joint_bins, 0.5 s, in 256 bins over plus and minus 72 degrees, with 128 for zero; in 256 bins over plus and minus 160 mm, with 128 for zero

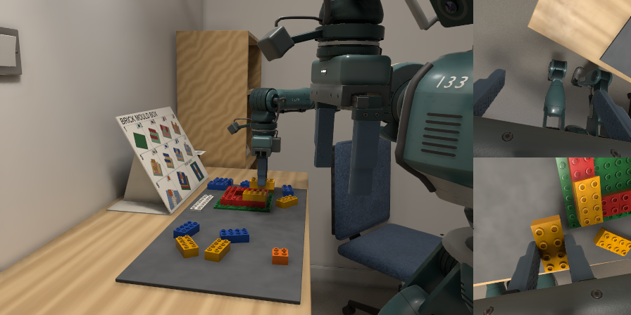R joints 84 80 -84 124 -91 91 59, 351 -335 109, -1 0 -100, -25 -97 0, 30. L joints 127 58 -101 120 118 -98 62, 350 226 272, 0 0 -100, 0 -100 0, 110. Torso joints 326. Base. Camera 499 632 368, -8 -98 -20, -100 8 2

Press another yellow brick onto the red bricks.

120 149 128 109 127 120 87 2 128 128 128 128 128 128 128 255 128 128 128 128
